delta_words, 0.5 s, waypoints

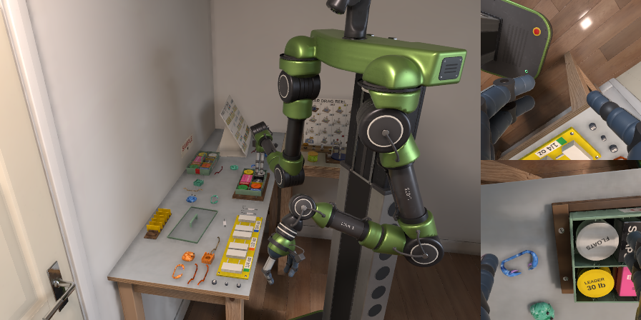R 103 825 1717, 2 100 8, -18 8 -98, 126, tips 0 -74 145, 12 73 147, -12 73 147. L 116 796 863, 0 100 0, -83 0 -56, 52, tips 0 35 145, 12 -34 147, -12 -34 147. Base. Camera 893, 0 42 91, 100 1 0

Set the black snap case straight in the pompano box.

R down 11 tipaway 0t500501500i500499500m500499500 L near 1 tipaway 0 open 1t500500500i500500500m500500500 B500500500
